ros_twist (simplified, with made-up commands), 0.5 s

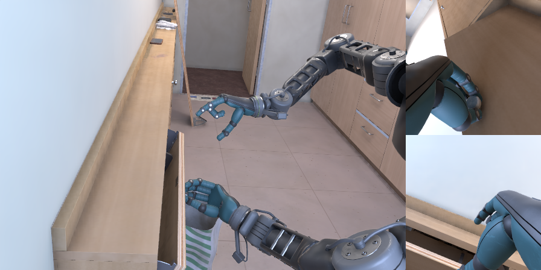R 507 -291 987, 69 30 -65, 69 -1 72, 54, tips 15 -1 124, 15 94 126, 6 43 74, -10 40 66. L 578 -106 868, 97 0 25, 0 100 -1, 2, tips 14 -36 123, 24 -58 125, 5 -48 122, -12 -49 120. Base. Camera 629 733 1398, -9 -91 -40, -99 6 9

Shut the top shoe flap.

right_twist: {linear: {x: 0.000, y: 0.000, z: 0.000}, angular: {x: 0.00, y: 0.00, z: 0.00}}
right_gripper: {position: 0.054}
right_thumb: {thumb_x: 0.000, thumb_y: 0.000, thumb_z: 0.000}
right_index: {index_x: 0.000, index_y: 0.000, index_z: 0.000}
right_middle: {middle_x: 0.000, middle_y: 0.000, middle_z: 0.000}
right_ring: {ring_x: 0.000, ring_y: 0.000, ring_z: 0.000}
left_twist: {linear: {x: 0.055, y: -0.001, z: 0.045}, angular: {x: -0.01, y: 0.57, z: 0.00}}
left_gripper: {position: 0.000}
left_thumb: {thumb_x: 0.000, thumb_y: 0.000, thumb_z: 0.000}
left_index: {index_x: 0.000, index_y: 0.000, index_z: 0.000}
left_middle: {middle_x: 0.000, middle_y: 0.000, middle_z: 0.000}
left_ring: {ring_x: 0.001, ring_y: 0.004, ring_z: -0.001}
cmd_vel: {linear: {x: 0.000, y: 0.000}, angular: {z: 0.000}}
